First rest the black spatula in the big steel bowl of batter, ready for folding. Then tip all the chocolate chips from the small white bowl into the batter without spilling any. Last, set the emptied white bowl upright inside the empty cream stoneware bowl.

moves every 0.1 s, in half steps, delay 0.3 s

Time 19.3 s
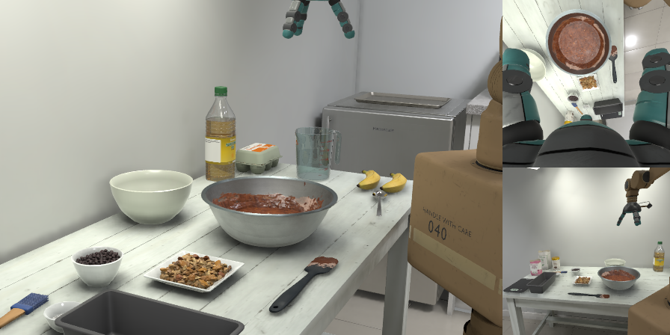C514 R533510604500600500532500405133t500420620i570540620m430540620e641445593

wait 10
R500504500
R500516500e500516500
R500532500e500534500
R500546500e500546500
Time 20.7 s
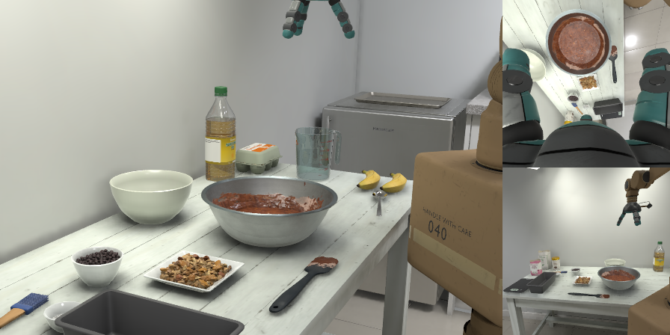C514 R533510604500600500532500405133t500420620i570540620m430540620e641445593

R500556500e500546500
R500552500e500544500
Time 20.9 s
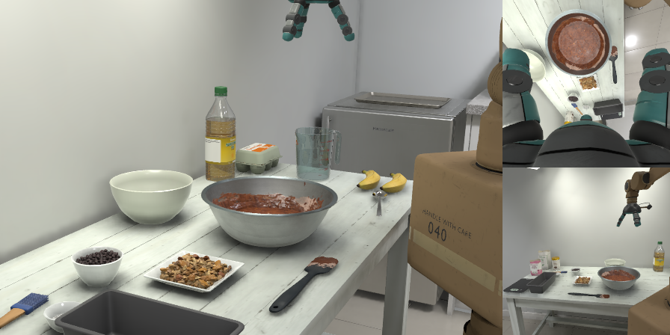C514 R533512604500600500532500405133t500420620i570540620m430540620e640446593

R500542500e500542500
R500540500e500542500
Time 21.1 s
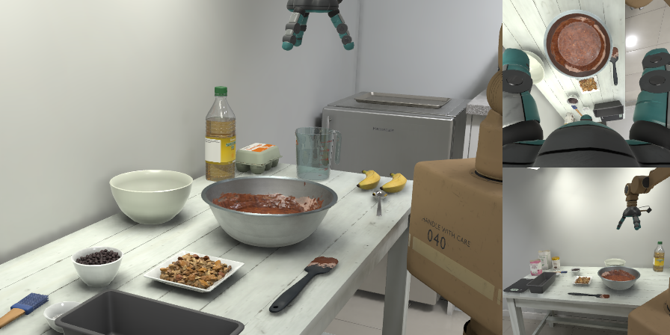C514 R533518604500600500532500405133t500420620i570540620m430540620e640451593

R501542502e500544500
R500542500e500544500
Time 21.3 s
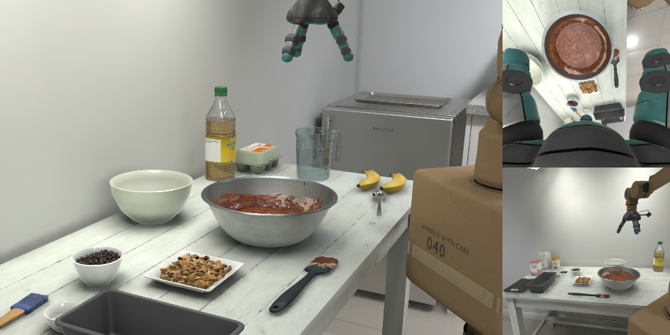C514 R532523604500600500532500405133t500420620i570540620m430540620e640455593

R502540499e502544499
R502534499e502544499
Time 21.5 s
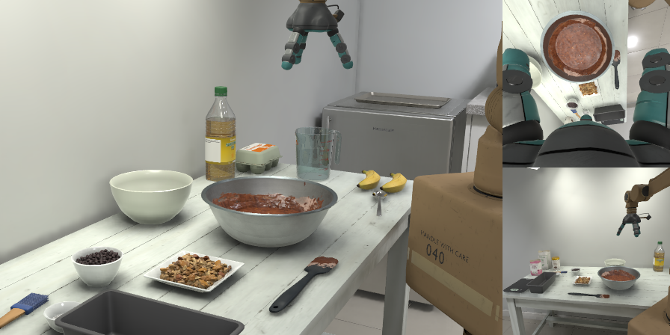C514 R533527604500600500532500405133t500420620i570540620m430540620e640460593

R500522500e502534499
hold
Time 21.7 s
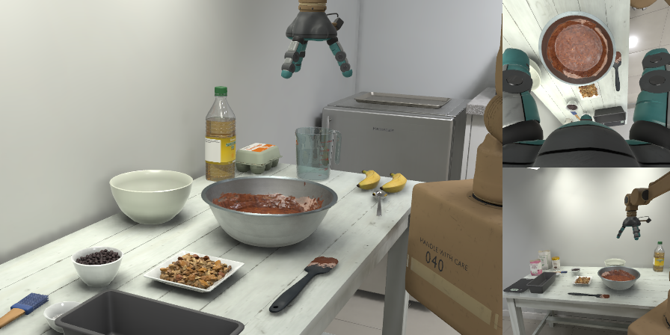C514 R533532604500600500532500405133t500420620i570540620m430540620e640464593

hold
hold
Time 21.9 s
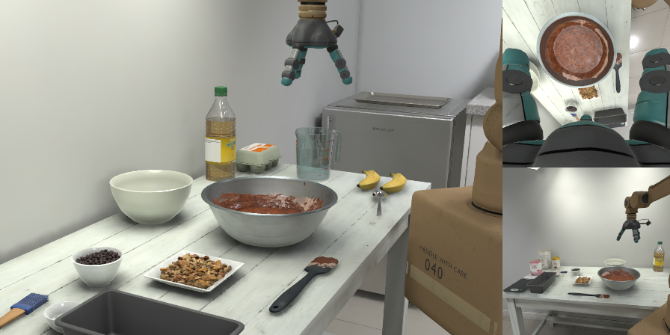C514 R533535604500600500532500405133t500420620i570540620m430540620e640469593

R501500502
hold
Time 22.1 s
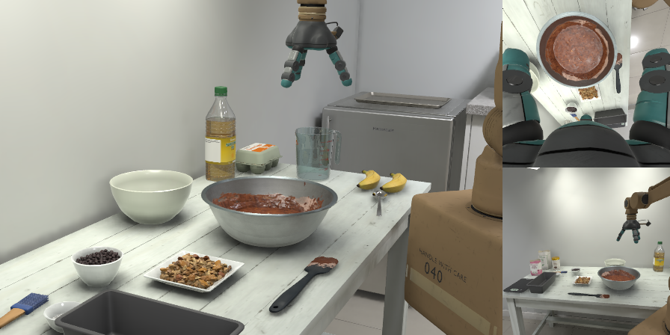C514 R533535604500600500532500405133t500420620i570540620m430540620e640471593

R499508488500498500500t500504500i497498500m503498500
R497522471500492500500t500507500i494496500m506496500
R496542447500486500500t500510500i491495500m509495500
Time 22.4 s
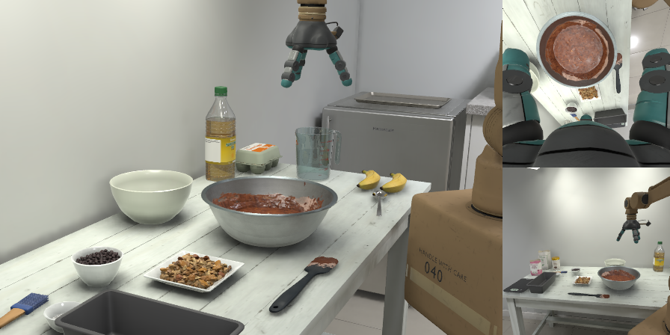C514 R533535604500600500532500405133t500420620i570540620m430540620e640471593

R494558427500480500500t500511499i491495499m509495499
R492568414500476500500t500511499i491495499m509495499
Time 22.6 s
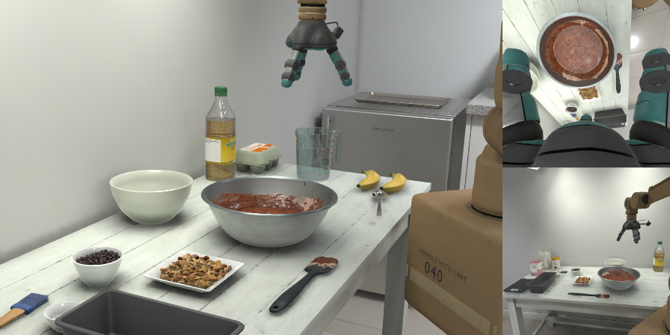C514 R533536604500600500532500405133t500420620i569540620m431540620e640471593

R491570409500476500500t500511499i491495499m509495499
R493572408498476501500t500511500i491495500m509495500
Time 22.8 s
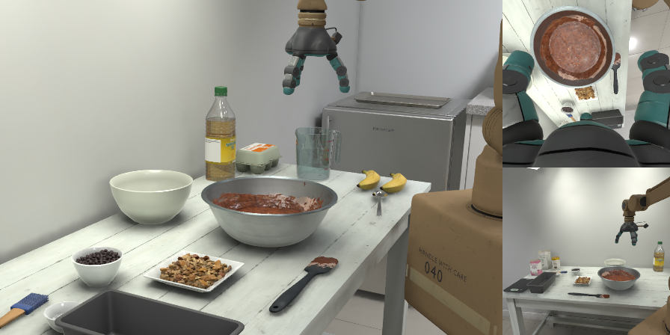C514 R532540599500600500536500407126t500426620i563537620m437537620e640471593

R493572408497476499500t500511500i490494500m510494500
R491572409499476498500t500512500i489494500m511494500
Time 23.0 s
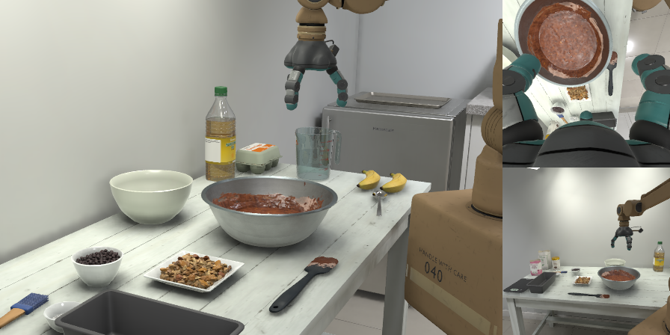C514 R531547590500600501544501410113t500433620i558533620m442533620e637471592

R491572409500476500500t500512499i490494500m510494500
R492572406498474501500t500512496i490494497m510494497
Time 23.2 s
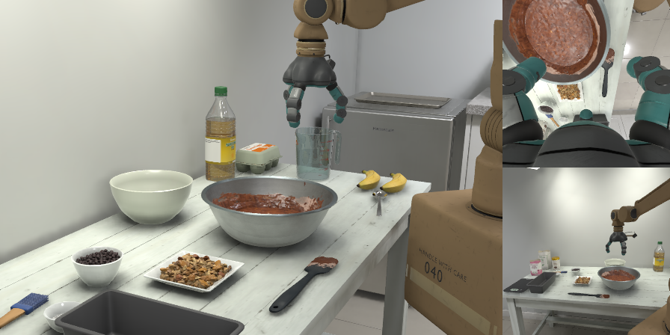C514 R530554581500600501551501414101t500440619i553531619m447531619e634471591

R493572408498474501500t500512494i490494495m510494495
R491572409499476498500t500511492i490494492m510494492
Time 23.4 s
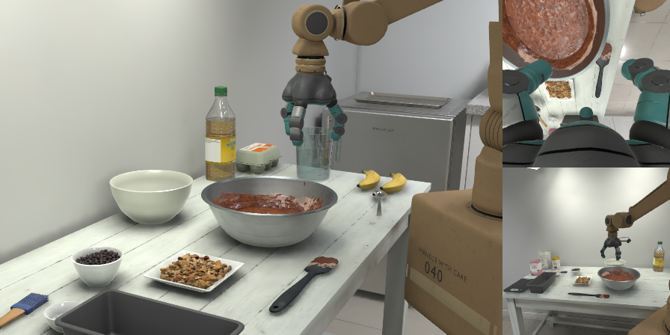C514 R530562571500600500559500419088t500446619i548527620m452527620e629472590

R491572409499476498500t500506496i490494492m510494492
R492574414498476501500t500505496i495497496m505497496
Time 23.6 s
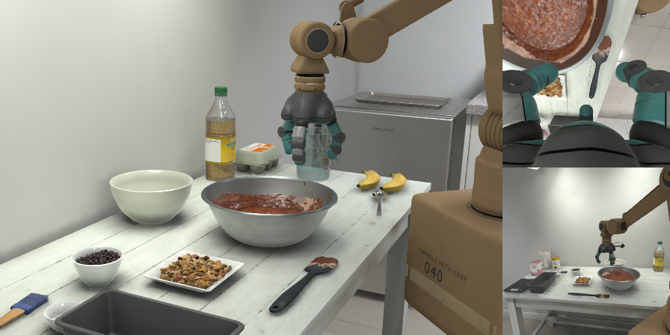C514 R529569562500600501566501425075t500454618i542524619m458524619e623473587

R493576422498476501500t500504498i496498497m504498497
R493580430498476501500t500504498i496498499m504498499
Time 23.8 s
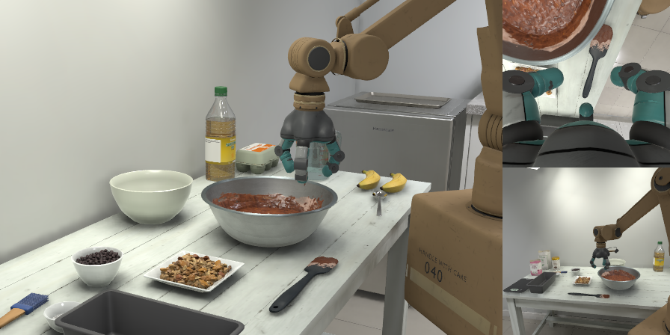C514 R528577552500600501572500431061t500461614i536521615m464521615e617475583

R492582435500478500500t500501499i499499499m501499499
R495582443500478500500t500502498i497498498m503498498
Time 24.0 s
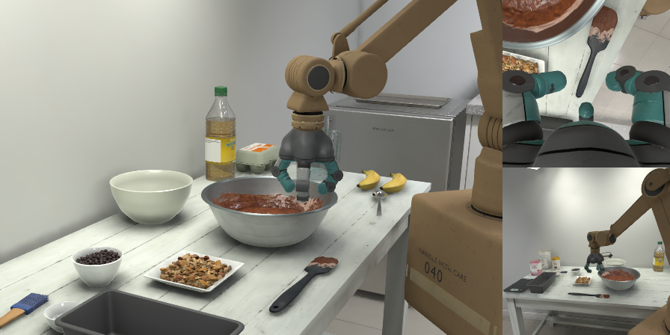C514 R527585543500600500578500437051t500463612i531518611m469518611e611478578

R497582449499480498500t500500499i500500499m500500499
R497570461497482499500
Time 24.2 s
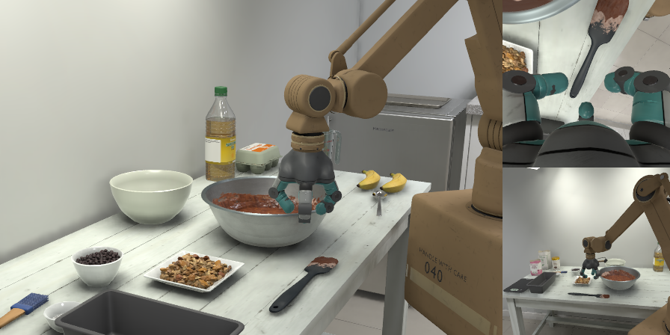C514 R526593536500600500583500444048t500466610i530517610m470517610e605482573

R498554472500486500500
R500532486500492500500t500500501
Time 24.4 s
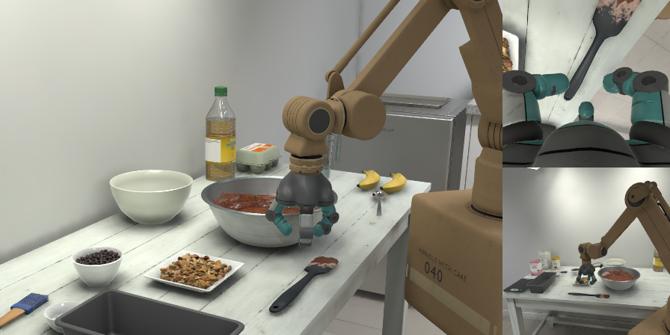C514 R526602529500600501587501451045t500467609i529517610m471517610e599486568

hold
hold
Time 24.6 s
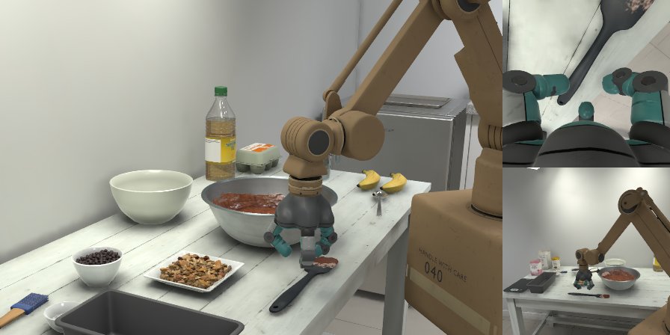C514 R525610525500600500590500457045t500467609i528516609m472516609e594491564

hold
R500502500
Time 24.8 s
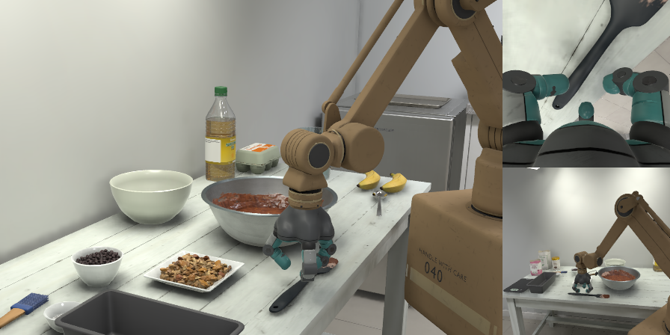C514 R525614523500600500592500460045t500467609i529517609m471517609e592494562

R500514500
R500524500
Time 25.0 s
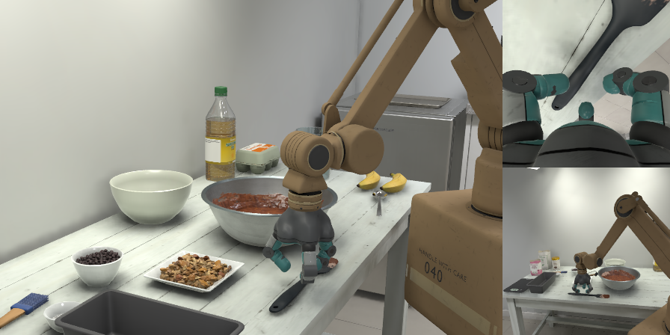C514 R525614523500600500592500460045t500467610i529517609m471517609e592494562

R497530499
R500532500
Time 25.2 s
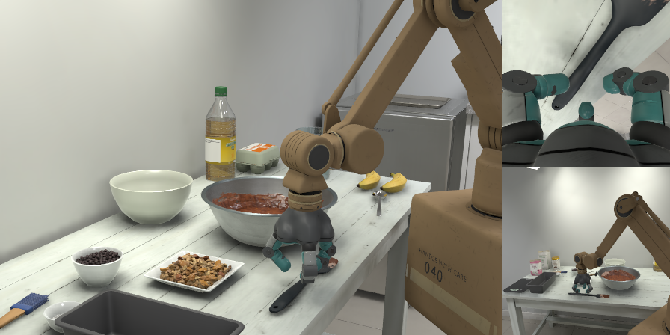C514 R525614523500600500592500460045t500467610i529517609m471517609e592494562

R500528500
R500522500
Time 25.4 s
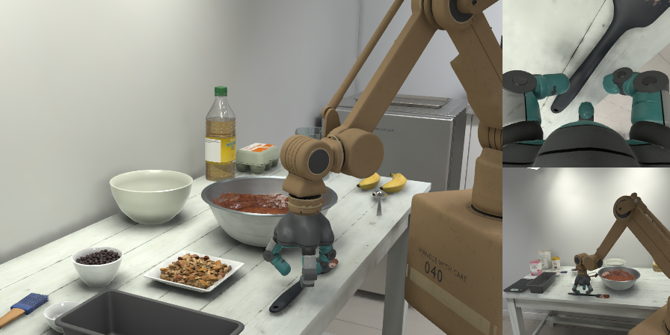C514 R525617523500600500592500460045t500467610i529517609m471517609e590495561

R500512500
hold
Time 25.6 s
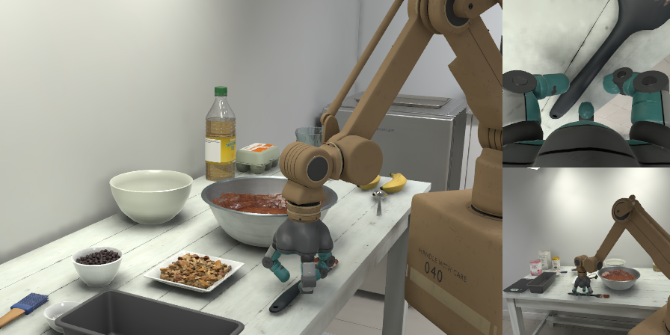C514 R525620523500600500592500460045t500467610i529517609m471517609e589497560

hold
Rt500503500i497498500m503498500
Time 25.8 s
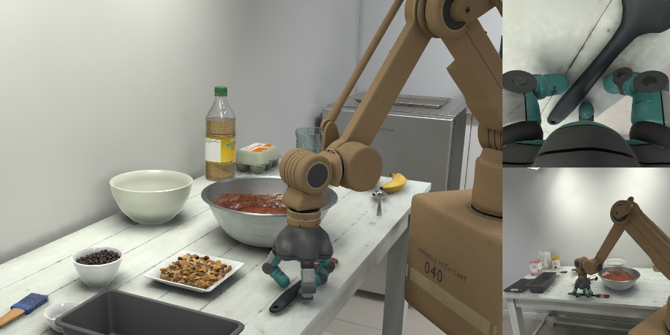C514 R525622523500600500592500460045t500467610i529517609m471517609e587498559

Rt500506500i494497500m506497500
Rt500510500i492495500m508495500
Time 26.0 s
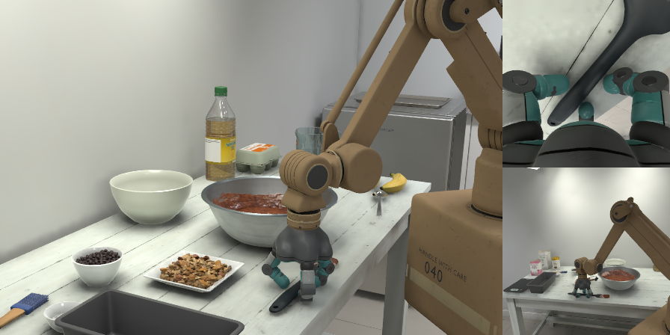C514 R525623523500600500592500460045t500467609i529517609m471517609e587499559

Rt500511501i490494501m510494501
Rt500510501i489494503m511494503
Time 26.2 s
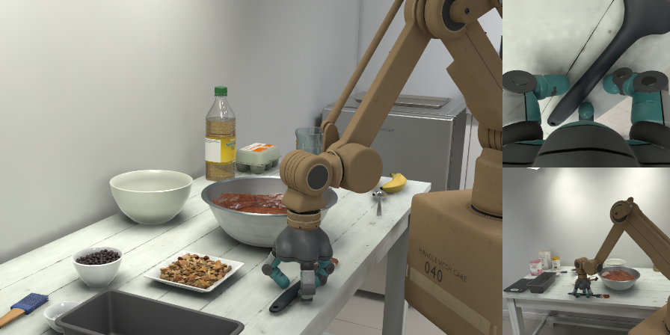C514 R525623523500600500592500460043t500469609i528516609m472516609e587499559

Rt500499499i498499497m502499497
R500506500i498499495m501499495
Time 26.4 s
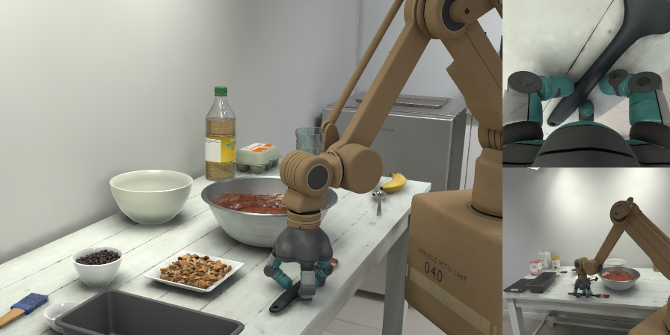C514 R525623523500600500592500460033t500474609i524514610m476514610e587499559

hold
R500492500t500501499i498499497m502499497
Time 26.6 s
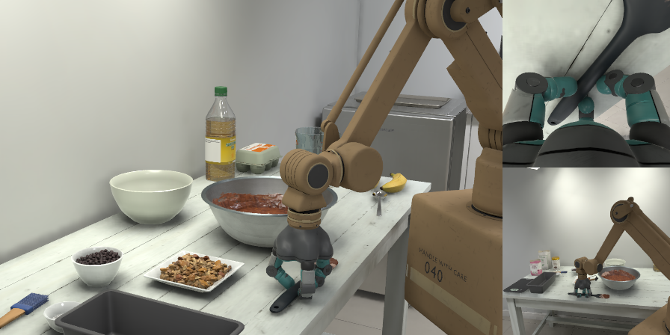C514 R525622523500600500592500460027t500477611i521512613m479512613e587498559

R500472500t500504499i496498498m503498498
R504446492t500504499m503498499
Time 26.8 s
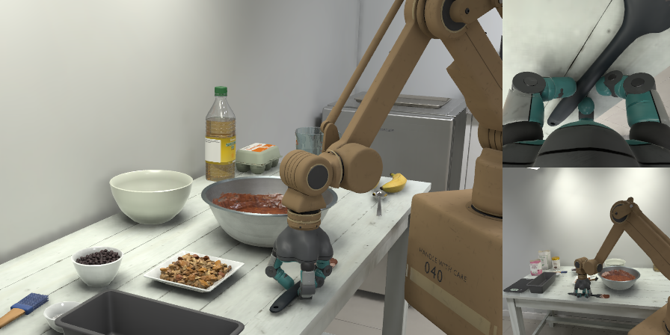C514 R525623523500600500592500460028t500475609i521512609m479512609e587499559

R508424480
R509406474498498501500
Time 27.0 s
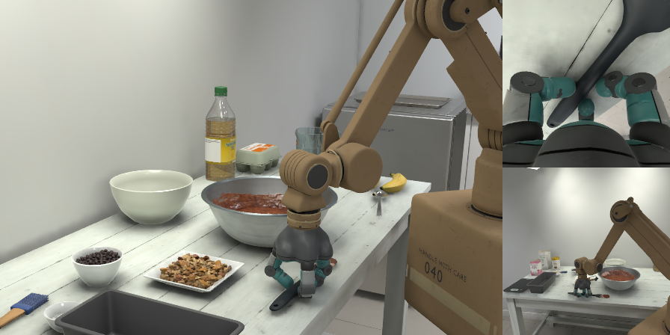C514 R525622523500600500592500460028t500475609i521512608m480512608e587498559

R507396478497498502500
R501392494495500503500
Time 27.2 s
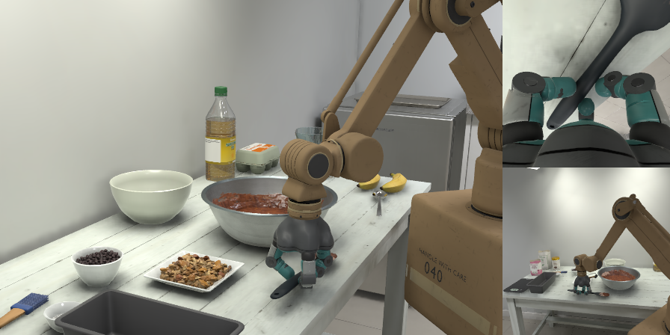C514 R525616522500600500592500460026t500475609i520512609m480511608e590496561

R491392516491502504500
R480402538487500506500
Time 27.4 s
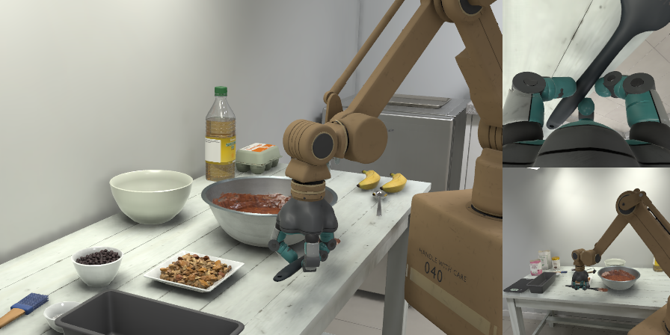C514 R526606519500600499592500461026t500475609i520512609m481511608e595491562

R469414562486500507500
R461434577486500507500
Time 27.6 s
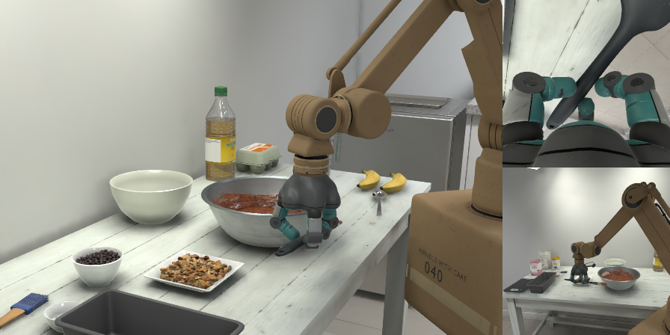C514 R526595519499600498592500461026t500476609i520512609m481511608e601486566

R454454589487500506500
R451474596487500506500
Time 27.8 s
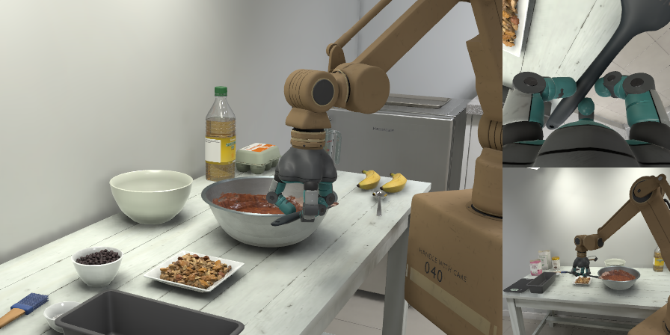C514 R524585523497600493592500461025t500476609i520512609m481511608e606482571

R448486598487502506500
R449492600490502507500
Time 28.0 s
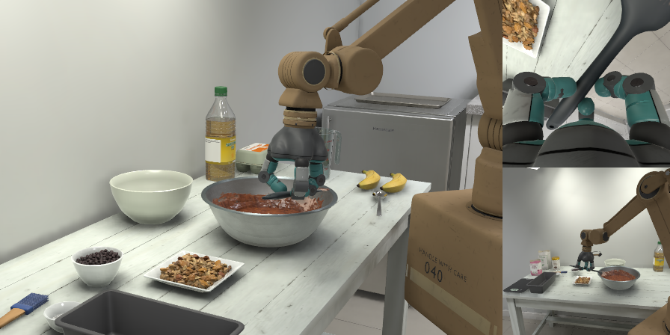C514 R520578532494599488592500461025t500476609i520511609m481511608e609479576

R449494600490500507500
R449502600490500507500
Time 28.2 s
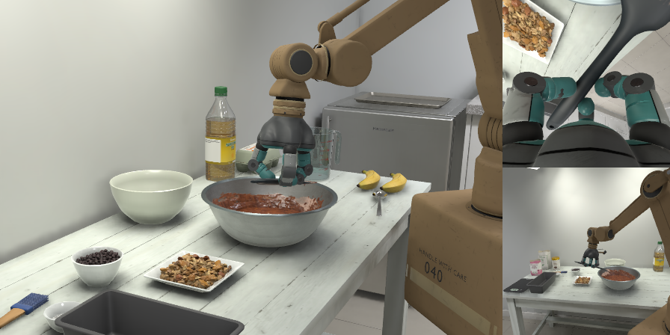C514 R514576541492598483592500460025t500476609i520511609m481511608e610478580

R450514597487500506500
R453534588487500506500
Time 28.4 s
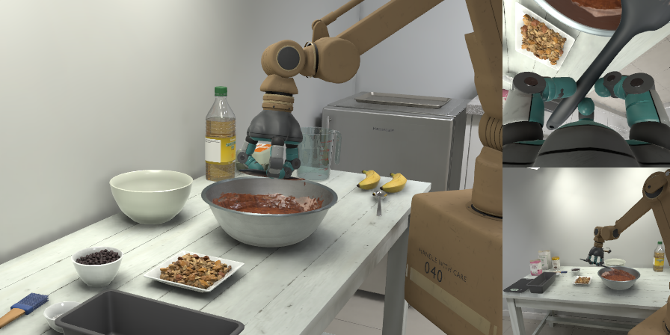C514 R509576552490597480592501460025t500476609i520511609m481511608e609478584

R461552575488500508500
R474556554490502507500
